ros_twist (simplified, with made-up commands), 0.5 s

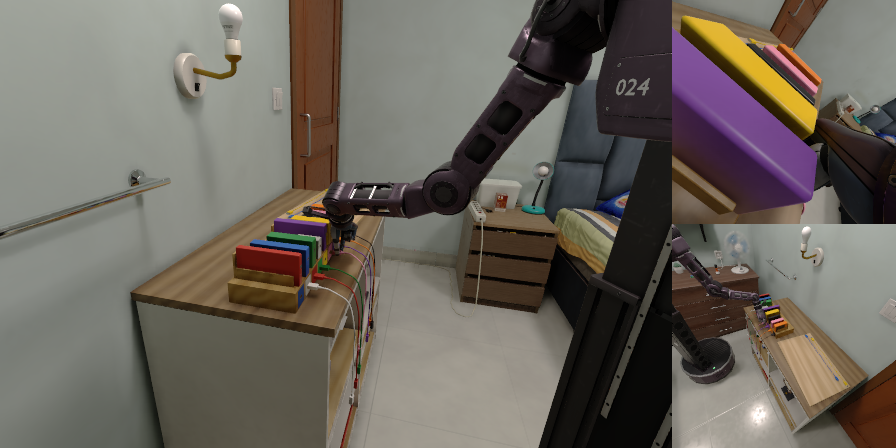R 261 -588 814, 3 -2 -100, -51 -86 0, 11, tips 11 26 104, 20 48 105, 5 50 106, -9 36 47, -18 35 43. Base. Camera 545 255 1214, -29 -89 -34, -95 30 3

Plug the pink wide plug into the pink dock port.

twist: {linear: {x: 0.003, y: 0.002, z: -0.007}, angular: {x: 0.00, y: 0.00, z: 0.00}}
gripper: {position: 0.000}
thumb: {thumb_x: 0.002, thumb_y: 0.001, thumb_z: 0.000}
index: {index_x: -0.001, index_y: 0.003, index_z: 0.002}
middle: {middle_x: 0.000, middle_y: 0.000, middle_z: 0.000}
ring: {ring_x: 0.000, ring_y: 0.000, ring_z: 0.000}
little: {little_x: 0.000, little_y: 0.000, little_z: 0.000}
cmd_vel: {linear: {x: 0.000, y: 0.000}, angular: {z: 0.000}}
